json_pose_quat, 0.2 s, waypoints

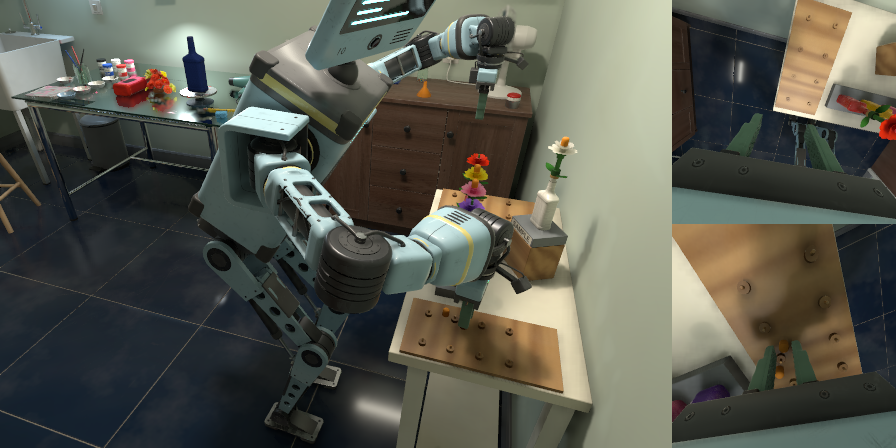R 481 -255 818, -1 -2 -100, -18 -98 2, 23. L 437 327 1056, 0 -1 -100, 0 -100 1, 60. Base. Camera 429 -973 1479, -25 80 -55, 95 31 1
{"right": {"position": [0.481, -0.255, 0.818], "rotation": [0.008, 0.996, -0.090, -0.003], "gripper": 0.023}, "left": {"position": [0.437, 0.327, 1.056], "rotation": [0.004, 1.000, -0.002, 0.002], "gripper": 0.060}, "base": [0.000, 0.000, 0.000]}

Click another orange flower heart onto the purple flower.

{"right": {"position": [0.480, -0.255, 0.808], "rotation": [0.008, 0.996, -0.090, -0.002]}}
